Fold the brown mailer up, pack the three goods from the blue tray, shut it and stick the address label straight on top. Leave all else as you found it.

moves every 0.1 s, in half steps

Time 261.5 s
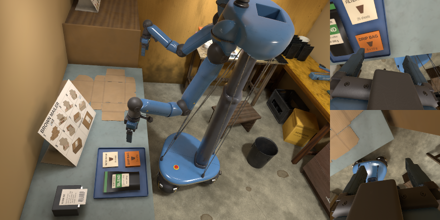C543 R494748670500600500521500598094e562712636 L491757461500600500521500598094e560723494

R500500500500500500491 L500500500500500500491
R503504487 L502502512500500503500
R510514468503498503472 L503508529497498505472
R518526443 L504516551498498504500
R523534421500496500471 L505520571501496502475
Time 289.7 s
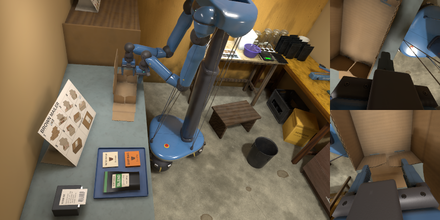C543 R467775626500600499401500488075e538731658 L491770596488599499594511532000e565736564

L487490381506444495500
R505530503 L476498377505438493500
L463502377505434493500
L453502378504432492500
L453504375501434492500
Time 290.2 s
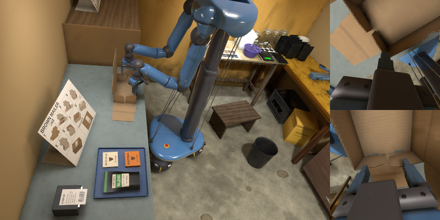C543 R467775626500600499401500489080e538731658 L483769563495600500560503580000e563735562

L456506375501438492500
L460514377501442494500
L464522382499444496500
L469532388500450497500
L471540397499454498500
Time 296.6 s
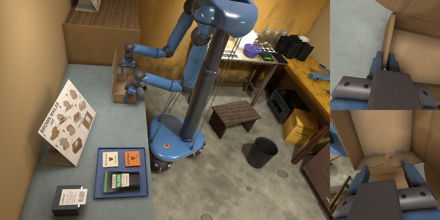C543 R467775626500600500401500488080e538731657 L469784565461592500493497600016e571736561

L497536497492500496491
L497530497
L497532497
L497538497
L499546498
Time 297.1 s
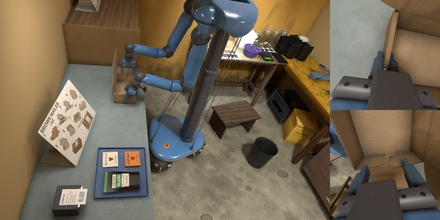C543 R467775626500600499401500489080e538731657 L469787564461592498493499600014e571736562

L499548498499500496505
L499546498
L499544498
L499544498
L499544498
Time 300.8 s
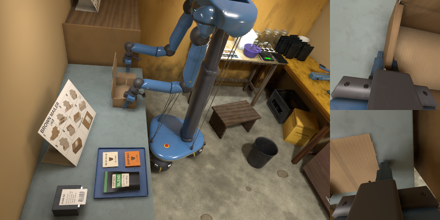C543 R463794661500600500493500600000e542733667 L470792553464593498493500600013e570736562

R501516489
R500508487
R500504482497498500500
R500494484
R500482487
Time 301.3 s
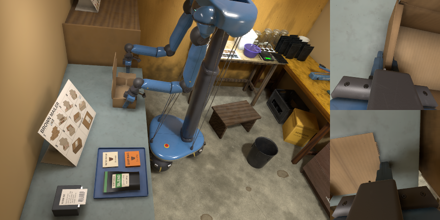C543 R463795659500600501492499600000e542733667 L470792552464593497493501600013e570736562

R501470486
R502464483
R502462477
R501462473
R502466465
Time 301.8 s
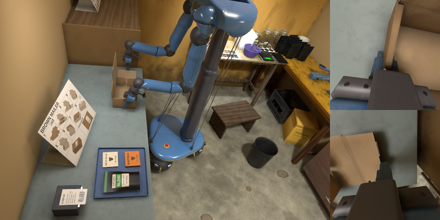C543 R463785656500600501493499600000e542733666 L470792552464593497493501600013e570736562

R502472459
R504480452497500500500 L498508504
R504490445499500498500
R506496432504498499500
R502482428511500501500
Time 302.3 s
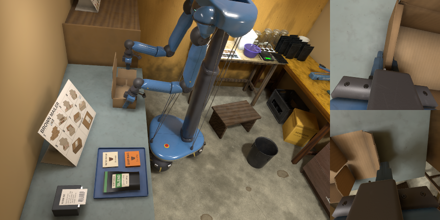C543 R464779644500600503492497600000e541732663 L470792552464593497493500600013e570736561

R503466432505500506500
R503454438497500513500
R505454434492498515500
R504462427490498516516
R502474431491500518500
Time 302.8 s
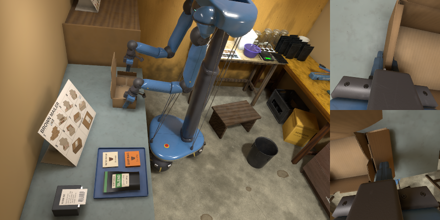C543 R466768625489599502492497600000e541732658 L470792552464593497493500600013e570736561

R501486439493500516537
R502496452496500517500
R502504462497500518540
R501510476497500515540
R500512487497500513540
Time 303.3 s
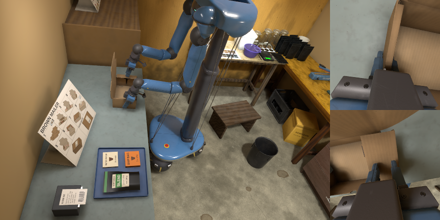C543 R467767613473596498493500600038e546733657 L470792552464593498494500600013e570736562

R499512496495500512540
R498510501492500509527
hold
R498504501498500501500
hold
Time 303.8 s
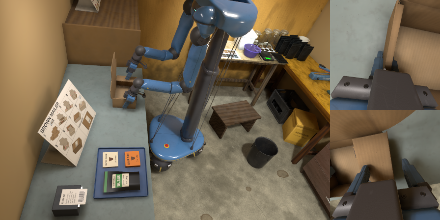C543 R467769613466594494493504600079e550734659 L470792552464593498494500600013e570736562

hold
hold
hold
R501516494488500502500
R501532489478500502484
R499538490476500502500
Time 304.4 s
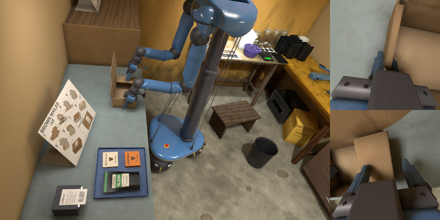C543 R467772611465593487493512599079e553735661 L470792552464593498494500600013e570736562

R499536493481500503471
R499532496488500502500
R501528494497500500483
R499526496507500499500
R499526498516498500488
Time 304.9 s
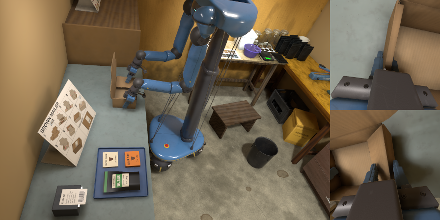C543 R467780610464591480493519598039e556735663 L470792552464593498494500600013e570736562

R498526501517498502500
R499528498514500501490
R500530503513500500488
R500532503512500498490
R498536504510500499490
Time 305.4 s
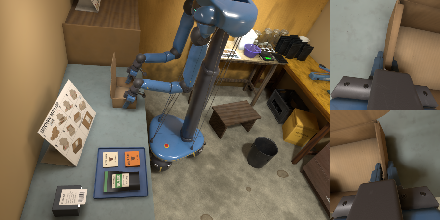C543 R467784613462592493493504600017e554735662 L470792552464593497493500600013e570736562

R498534504510500499500
R499534506
R499532506
R499536506502500499495
R499540506503500497504
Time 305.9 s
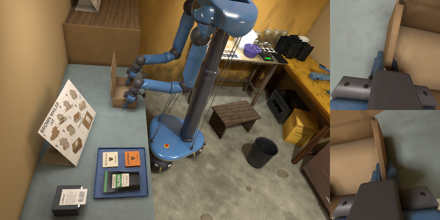C543 R466787613461592497493501600015e554735661 L470792552464593498493500600013e570736561

R501542504
R500538503
R500540503
R500542503
R500544503
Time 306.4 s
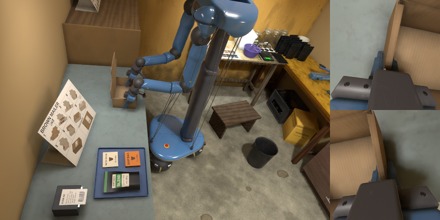C543 R466791614462593498493500600014e553734661 L470792552464593497493500600013e570736561

R500546503
R500546503500498500500
R498542504
hold
hold
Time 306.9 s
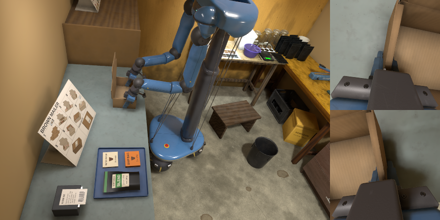C543 R467792613463593498493500600014e553734660 L470792552464593497493500600013e570736561

hold
R498524504500498503517 L496504501501500504517
R498510504 L496498501
R497500503500500503500 L496496501
R497490503 L497492503
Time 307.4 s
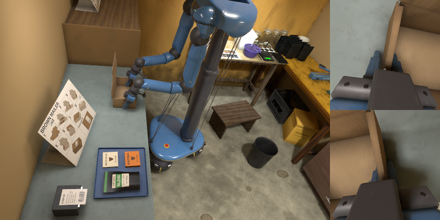C543 R467792614464593497493500600014e553735661 L470791552464593498493500600030e571736562

R498470501 L501470502
R504450502500500503509 L506442501498500501500
R511430501500500497500 L516418500499500493500
R520416502501500492508 L527406498501500486518
R531410506502500480500 L538410486502502477500
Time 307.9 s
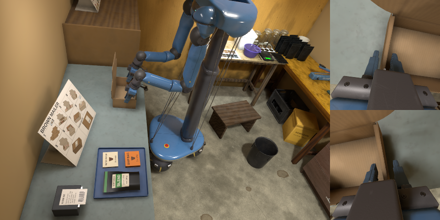C543 R469776614466594497493500600040e553735661 L473774552468595498493500600030e570736561

R541410515503500472500 L544424474501504473538
R544410531498500486500 L534450459499508480500
R542414551494500502500 L522476448499514490540
R539426572495500509500 L518486438496520498540
R533436587496502511500 L519486427494524502535
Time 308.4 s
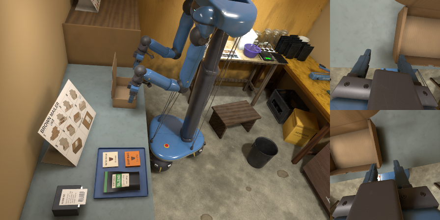C543 R479753625472596495493503600040e556735664 L481762540480598500504501600073e564736560

R528448596499502511500 L526482406491534505500
R521458603500502513500 L529476388487542503500
R513470603503504510500 L531472378483548501500
R511478600505504506500 L533470374479552499500
R508484582 L534470372473558496500
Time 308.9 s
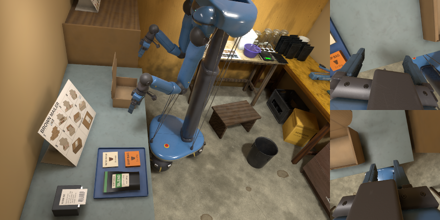C543 R485742652463593495495503600040e569736670 L489755511477597496543514589094e560735554

R505492559504502502500 L534468372468562493500
R502498530 L534468378467562488500
R501500510 L532470385467562486500
L525478409473550483500
L517484436483536486500
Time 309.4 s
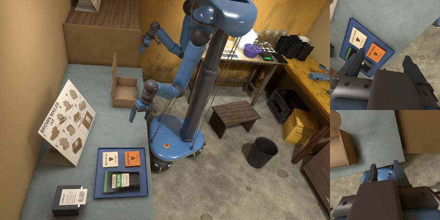C543 R486741660463593497495501600040e570736670 L498747480481597482584525547094e554732542

L509492467492520491500
L502496490
hold
hold
hold
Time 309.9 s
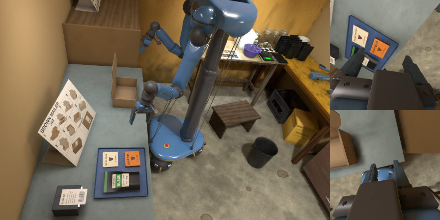C543 R486741660463593497495501600040e570736670 L499746476483597480589523539094e552731540

hold
L502500499
hold
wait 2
B499501499
B497506496
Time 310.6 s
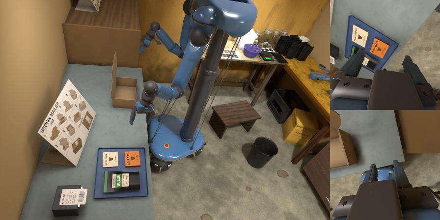C543 R486741660463593497495501600040e570736670 L499746475483597480589523539094e552731540

B493513492
B489519488
L505502493500500500500 B485525484
B483530481
B481534478
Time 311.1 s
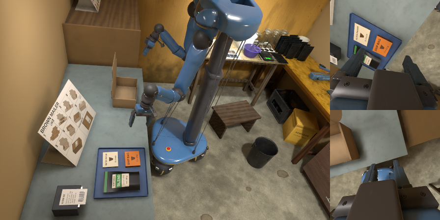C543 R495741654463593499501501600040e580736660 L499746469483597481591523534094e555731531

B479537476
B478539474
B477541474
B478540474
B478539475
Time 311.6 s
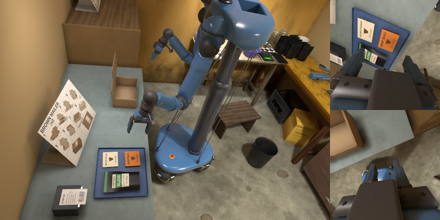C543 R511741641463593503510501599040e596736639 L498746457481597483594523525094e560731513

B480537476
B481533478
B484528481
B486524485
B490518488
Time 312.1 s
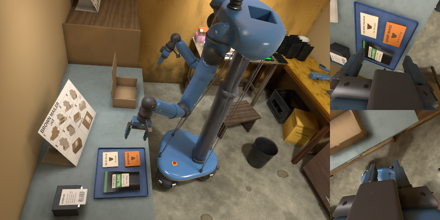C543 R524741630463593506518501598040e608736621 L496746447479597484596523518094e562731498

B493512492
hold
hold
hold
hold
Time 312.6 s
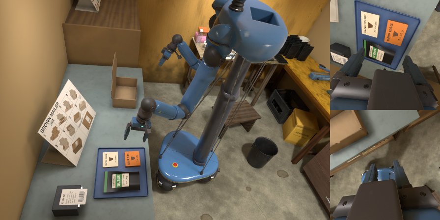C543 R526741628463593506519501598040e610736618 L496746446479597485596523517094e562731496

L500500500
hold
hold
hold
hold
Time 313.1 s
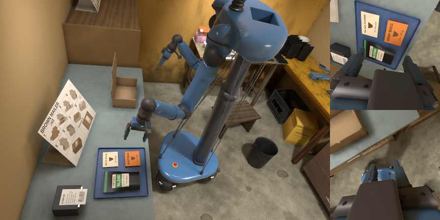C543 R526741628463593506519501598040e610736618 L496746445479597485596523517094e562731496

hold
R500502500 L500502500
R500512500e500512500 L500512500e500512500
R502526499e500528500 L502526499e500528500
R500540500e503540500 L500540500e501540502
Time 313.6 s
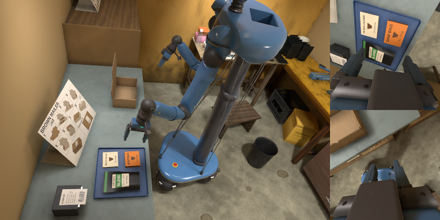C543 R526744628463593506519501598040e611738618 L496749446479597485596523517094e562734496

R500550500e507540499 L500550500e504542502
R500550500e507540499 L500550500e504542502
R500542500e502540499 L500542500e501540502
R500536500e497540500 L500536500e499540498
R500536500e497542500 L500536500e499540498
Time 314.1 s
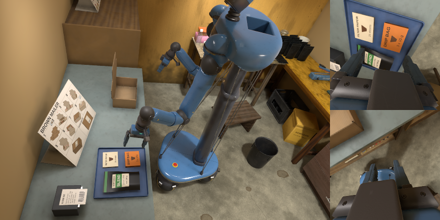C543 R526757628463593506519501598040e612750618 L496762446479597485596523517094e563746496

R500538500e498542501 L500538500e500540500
R500538500e500540500 L500540500e500540500
R500534500e496540501 L501534502e499540498
R500524500e490538501 L501522502e495534497
L500508500
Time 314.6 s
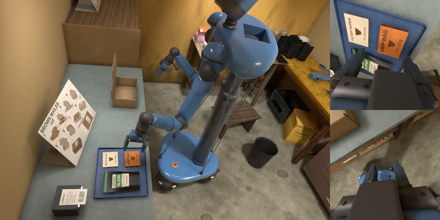C543 R526767628463593506519501598040e611761618 L496771446479597485596523517094e562756496

hold
hold
hold
hold
L500518497502500496500
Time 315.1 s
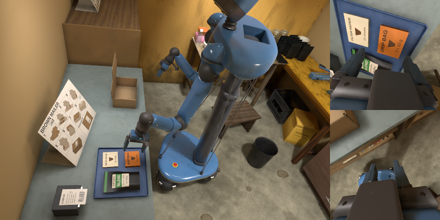C543 R526767628463593506519501598040e610761618 L496771446479597485596523517094e562757496

L501538494506500492500
L502552493511500485500
L503560495513500481500
L500562497512500483500
L500556500510500487500
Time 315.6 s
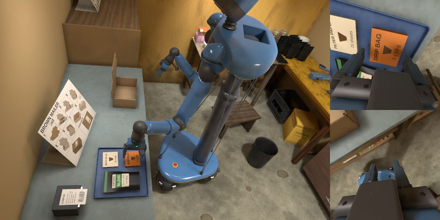C543 R526767628463593506519501598040e610761618 L496785444492600494598509518094e560755493

L500546500509500489500
L500536500508500491497
L500520500505500493500
hold
hold
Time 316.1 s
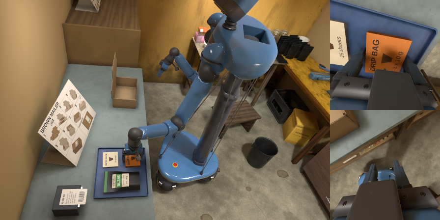C543 R526767628463593506519501598040e610761618 L496793444500600500598500518091e557754492

L501500502500500500497
hold
L500500500500500500497
hold
L500500500500500500497
hold
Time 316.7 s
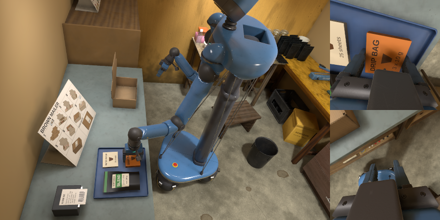C543 R526767628463593506519501598040e610761618 L496794444500600500598500518084e557754492

hold
hold
hold
L502498499
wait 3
L500472500492500512500
L503440503482500523500
L506416516481500524500
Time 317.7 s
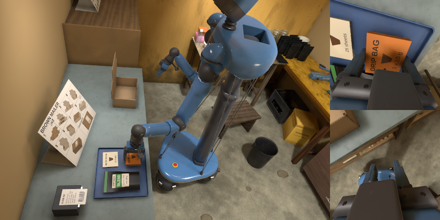C543 R525767628463593506519501598040e610761618 L496787444491599493598510518084e561756494

L507408536485500523500
L504424570490502522500
L496448602494502521500
L483470623500504518500
L472484632504506515500
